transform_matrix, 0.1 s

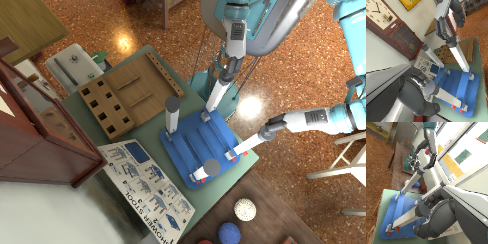R 380 103 1196, 0 0 -100, 79 62 0, 57, tips 15 11 124, 21 83 125, 4 83 125. L 460 338 1199, 0 0 -100, -62 78 0, 56, tips 15 -11 124, 21 -82 125, 4 -83 125. Base. Camera 782 192 1732, -29 -14 -95, -61 79 7
right matrix: -0.619 0.786 0.005 0.380 0.786 0.619 -0.002 0.103 -0.005 0.003 -1.000 1.196; gripper: 0.057; thumb: 0.015 0.011 0.124; index: 0.021 0.083 0.125; middle: 0.004 0.083 0.125
left matrix: -0.783 -0.622 0.003 0.460 -0.622 0.783 0.002 0.338 -0.003 0.000 -1.000 1.199; gripper: 0.056; thumb: 0.015 -0.011 0.124; index: 0.021 -0.082 0.125; middle: 0.004 -0.083 0.125
base: 0.000 0.000 0.000

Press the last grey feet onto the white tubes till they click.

right matrix: -0.619 0.786 0.001 0.375 0.786 0.619 -0.003 0.100 -0.003 -0.001 -1.000 1.185
left matrix: -0.784 -0.621 0.000 0.455 -0.621 0.784 0.001 0.343 -0.001 0.001 -1.000 1.188; gripper: 0.057
